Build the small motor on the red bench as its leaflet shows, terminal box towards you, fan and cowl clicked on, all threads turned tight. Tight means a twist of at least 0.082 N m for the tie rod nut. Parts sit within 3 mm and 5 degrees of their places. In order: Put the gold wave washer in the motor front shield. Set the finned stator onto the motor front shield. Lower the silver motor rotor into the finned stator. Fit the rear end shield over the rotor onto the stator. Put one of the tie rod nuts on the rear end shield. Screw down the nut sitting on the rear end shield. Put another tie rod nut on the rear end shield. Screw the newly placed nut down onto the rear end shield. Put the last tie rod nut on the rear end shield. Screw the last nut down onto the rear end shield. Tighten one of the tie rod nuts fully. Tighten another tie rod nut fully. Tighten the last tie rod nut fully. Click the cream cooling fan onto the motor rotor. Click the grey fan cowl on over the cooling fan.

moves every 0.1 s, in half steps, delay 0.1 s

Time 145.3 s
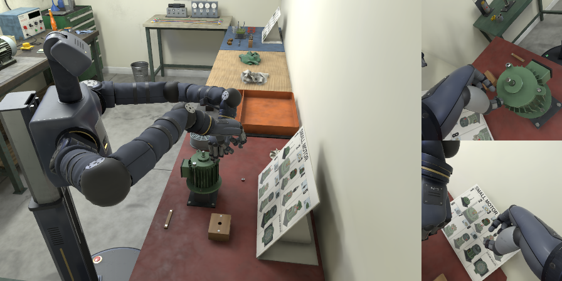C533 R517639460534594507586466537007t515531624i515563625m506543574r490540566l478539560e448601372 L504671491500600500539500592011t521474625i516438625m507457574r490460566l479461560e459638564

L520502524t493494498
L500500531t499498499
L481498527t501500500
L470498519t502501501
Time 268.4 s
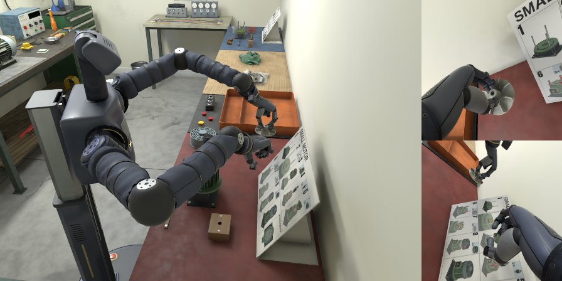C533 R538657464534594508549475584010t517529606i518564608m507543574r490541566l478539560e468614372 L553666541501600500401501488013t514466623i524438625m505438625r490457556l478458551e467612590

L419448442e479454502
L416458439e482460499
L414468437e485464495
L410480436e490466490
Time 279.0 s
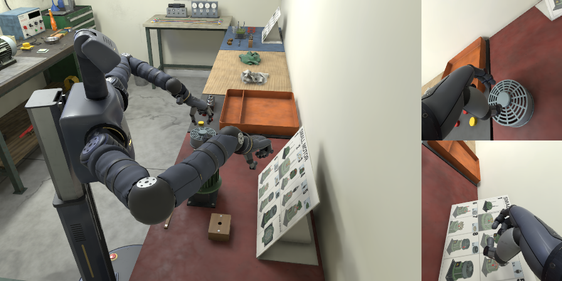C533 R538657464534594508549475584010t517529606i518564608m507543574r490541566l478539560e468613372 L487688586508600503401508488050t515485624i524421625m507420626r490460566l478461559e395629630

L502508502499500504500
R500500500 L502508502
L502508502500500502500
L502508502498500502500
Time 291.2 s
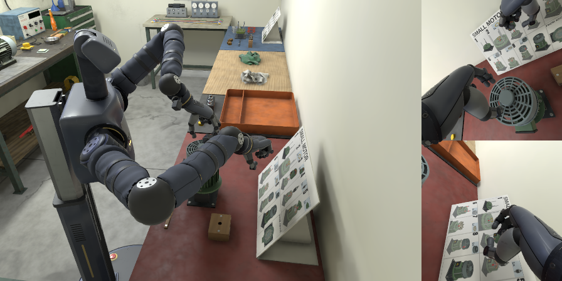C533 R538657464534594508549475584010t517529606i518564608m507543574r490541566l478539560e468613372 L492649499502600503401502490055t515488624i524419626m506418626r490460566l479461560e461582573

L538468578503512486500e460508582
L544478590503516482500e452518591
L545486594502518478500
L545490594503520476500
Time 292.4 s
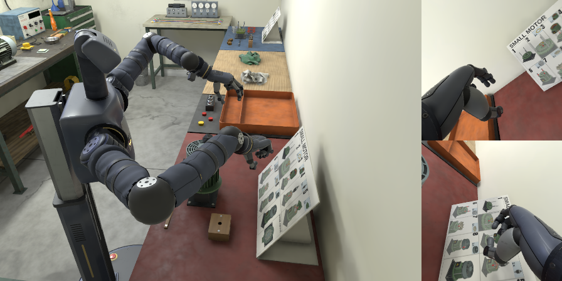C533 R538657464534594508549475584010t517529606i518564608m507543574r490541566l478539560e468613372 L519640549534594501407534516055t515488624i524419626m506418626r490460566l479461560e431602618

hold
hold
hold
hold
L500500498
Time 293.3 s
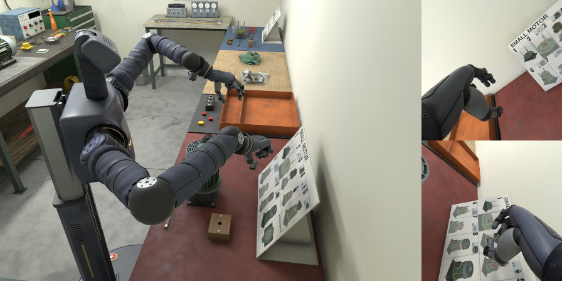C533 R538657464534594508549475584010t517529606i518564608m507543574r490541566l478539560e468613372 L519640549534594501407534516055t515488624i524419626m506418626r490460566l479461560e431602618

hold
hold
hold
hold
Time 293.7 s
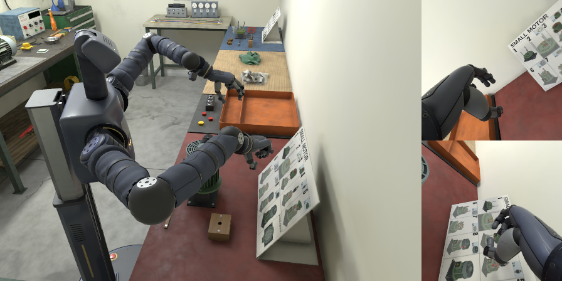C533 R538657464534594508549475584010t517529606i518564608m507543574r490541566l478539560e468613372 L519640549534594501407534516055t515488624i524419626m506418626r490460566l479461560e431602618

hold
hold
hold
hold
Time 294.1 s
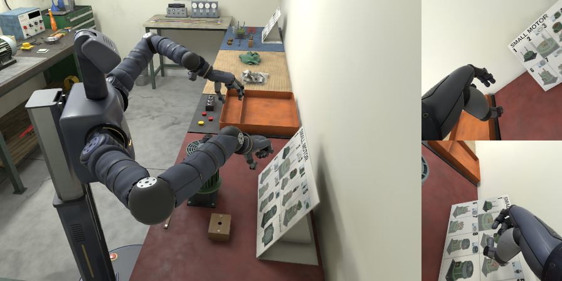C533 R538657464534594508549475584010t517529606i518564608m507543574r490541566l478539560e468613372 L519640549534594501407534516055t515488624i524419626m506418626r490460566l479461560e431602618

done
